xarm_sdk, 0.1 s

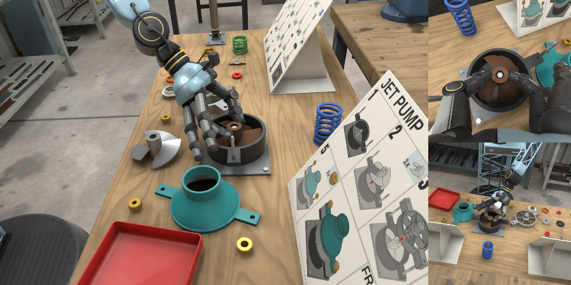R 839 -64 72, 57 -44 -70, -61 -80 0, 30, tips 0 -27 174, 30 113 166, 0 26 177, -30 113 166. Base. Camera 775 -712 536, 2 78 -62, 99 -10 -9
arm.set_servo_cartesian([838.9, -64.3, 71.7, 179.7, -45.6, -37.1])
arm.set_gripper_position(169)
arm.move_thumb(0.0, -27.2, 174.4)
arm.move_index(30.3, 112.5, 166.4)
arm.move_middle(0.0, 26.4, 176.8)
arm.move_ring(-30.3, 112.9, 166.4)
base.move(0.0, 0.0, 0.0)

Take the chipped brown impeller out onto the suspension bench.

arm.set_servo_cartesian([839.1, -64.2, 81.5, 179.9, -45.7, -37.3])
arm.set_gripper_position(88)
arm.move_thumb(0.0, 1.5, 162.4)
arm.move_index(30.3, 104.5, 171.4)
arm.move_middle(0.0, -17.6, 154.9)
arm.move_ring(-30.3, 104.9, 171.4)
